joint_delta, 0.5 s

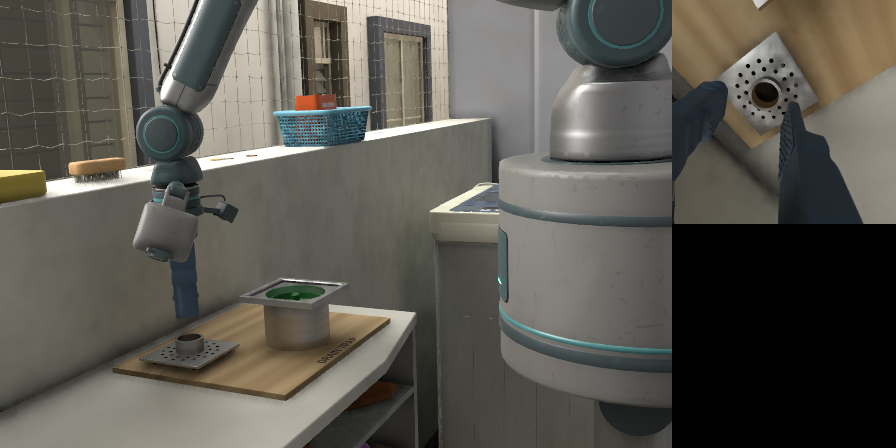R joints -9 57 94 -1 29 -19, 603 92 942, -1 -1 -100, -50 87 -1, 54. Torso joints 384. Camera 82 1015 1232, 30 -94 -17, -95 -30 -4

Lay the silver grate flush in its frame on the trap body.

R502517497503481496500
